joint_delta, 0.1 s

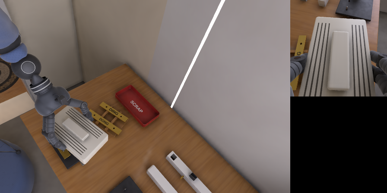R joints 135 -2 -135 132 -68 4 -11, 611 -133 105, 37 -50 -78, -80 -60 0, 113, tips 0 -68 177, 15 68 178, -15 68 178. Torso joints 459. Base. Camera 655 -484 784, 29 52 -80, 94 -29 15

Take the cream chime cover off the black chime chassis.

R498549458513530373355485t500541496i500465499m500465499 B500500500
